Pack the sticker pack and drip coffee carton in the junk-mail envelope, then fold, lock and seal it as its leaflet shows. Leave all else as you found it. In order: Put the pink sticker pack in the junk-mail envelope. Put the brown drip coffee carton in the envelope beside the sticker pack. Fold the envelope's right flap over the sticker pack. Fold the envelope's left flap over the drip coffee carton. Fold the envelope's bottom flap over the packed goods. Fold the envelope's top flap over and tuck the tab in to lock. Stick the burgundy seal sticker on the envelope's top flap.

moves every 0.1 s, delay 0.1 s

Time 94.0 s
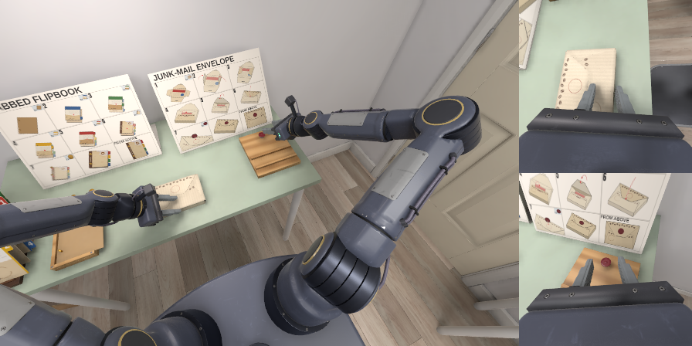C555 R509653409440557556568500573045e589576328 L432669335549577541538524411036e386563265

hold
hold
hold
R499499498
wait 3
R492508506500500500497
R484517512
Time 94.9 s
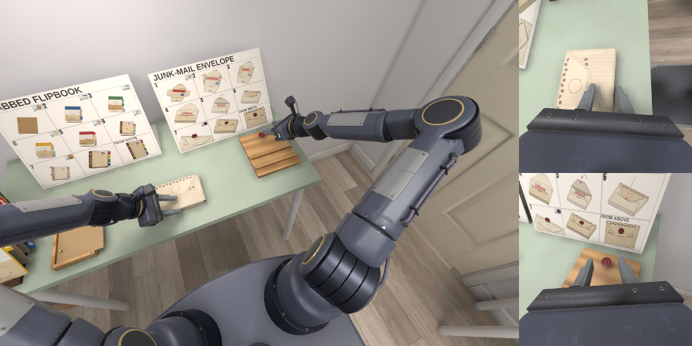C555 R509653408440557556568500573045e589576328 L432669335549577541538524411036e386563265

R482521513
R486521510
R491519506
R496515503
R499509500
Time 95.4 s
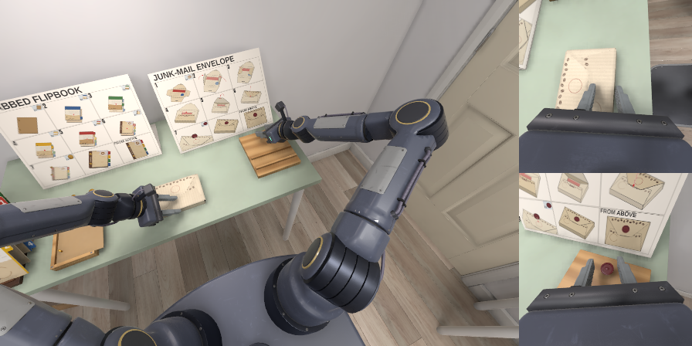C555 R502662414440557556568500573042e584585337 L432669335549577541538524411036e386563265

R500505499
R500502499
hold
hold
R500499499500500500497
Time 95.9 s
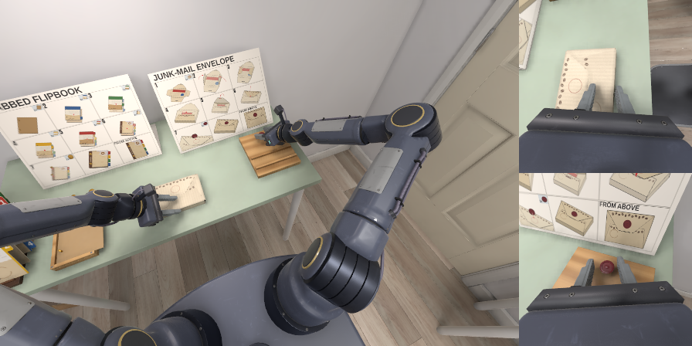C555 R501667414440557556568500573042e584588338 L432669335549577541538524411036e386563265

R500499499500500500497
hold
R500499499500500500497
hold
R500499499500500500497
hold
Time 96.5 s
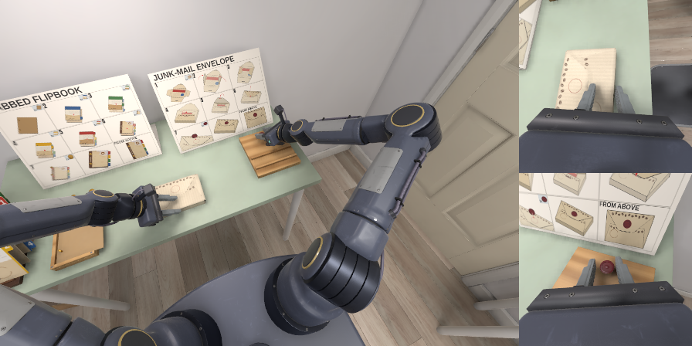C555 R501667414440557556568500573036e584588339 L432669335549577541538524411036e386563265

R500499499500500500497
hold
R500499499500500500497
hold
R499499498500500500497
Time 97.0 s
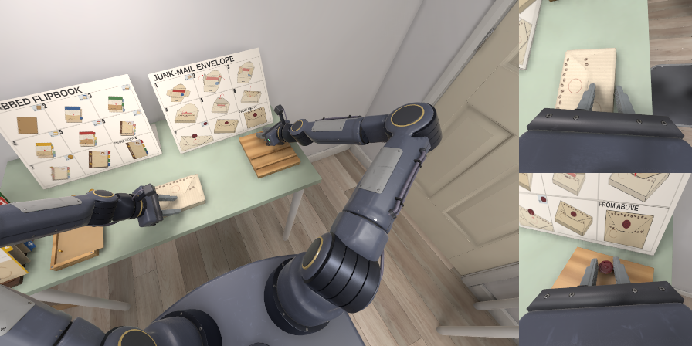C555 R501667415440557556569500573028e583587338 L432669335549577541538524411036e386563265

hold
R500499499500500500497
R501499500500500500497
R501499499500500500497
R500499499500500500497
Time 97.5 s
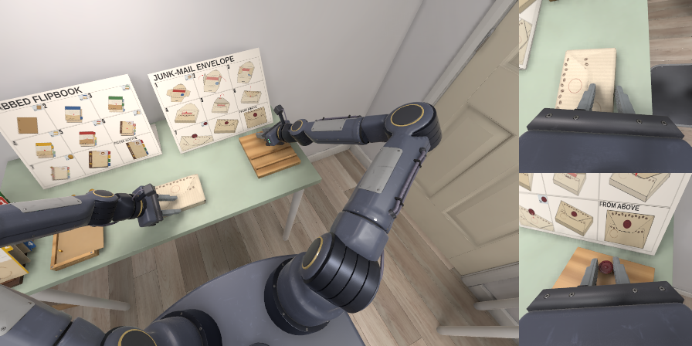C555 R501667414440557556569500573027e583587339 L432669335549577541538524411036e386563265

R500499499501500500497
R500499499501500500497
R500499499500500500497
hold
R500497499500500500497
